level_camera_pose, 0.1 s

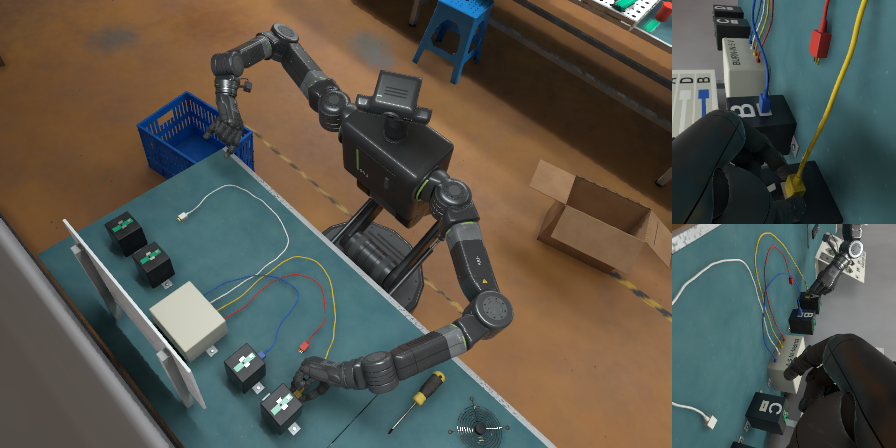R -222 1040 975, -50 71 -50, 70 0 -71, 53, tips 15 0 125, 15 92 126, 6 43 74, -10 40 67, -22 39 60. L 45 1171 327, -52 71 -47, 68 2 -73, 7, tips 15 -33 124, 15 -63 126, 7 -45 63, -10 -43 56, -22 -42 51. Base. Camera 1221, 9 82 57, 99 -11 0
R445760494450571450570500429053t500500500i500500500m500500500r500500500l500500500 L511793332448571453568502427007t500500500i500500500m500500500r500500500l500500500 B500500500

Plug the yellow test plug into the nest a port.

R452763482450571450570500429041t500510500i500492500 L512791333448571453568502427009t500502500i500499500
